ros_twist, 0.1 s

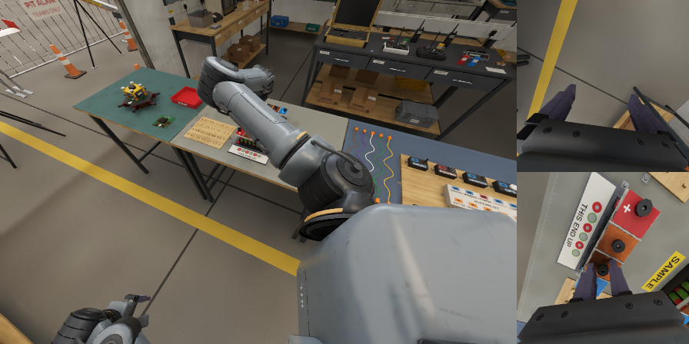R 223 -733 102, -1 -1 -100, 35 -94 1, 26. L 534 30 20, 0 0 -100, 0 100 0, 94. Base. Head -85 55. Camera 166 -72 716, 5 -57 -82, -100 -8 0

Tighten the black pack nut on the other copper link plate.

right_twist: {linear: {x: 0.000, y: 0.000, z: 0.000}, angular: {x: 0.04, y: 0.00, z: 1.96}}
right_gripper: {position: 0.026}
left_twist: {linear: {x: 0.000, y: 0.000, z: 0.000}, angular: {x: 0.00, y: 0.00, z: 0.00}}
left_gripper: {position: 0.094}
cmd_vel: {linear: {x: 0.000, y: 0.000}, angular: {z: 0.00}}
head: {pan: 0.00, tilt: 0.00}
